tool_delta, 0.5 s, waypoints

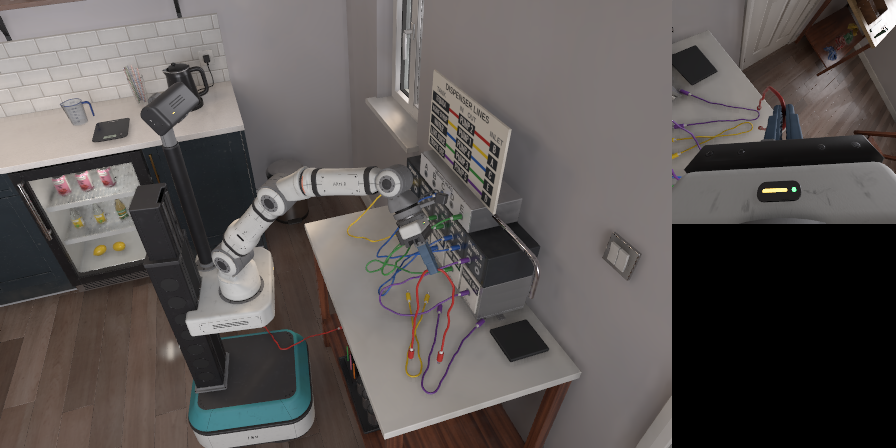R 182 790 803, 37 75 -55, -32 -46 -83, 5. Base. Camera 1997, -4 63 78, 100 6 0

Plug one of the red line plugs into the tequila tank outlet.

R500500500500500500495 B500500500
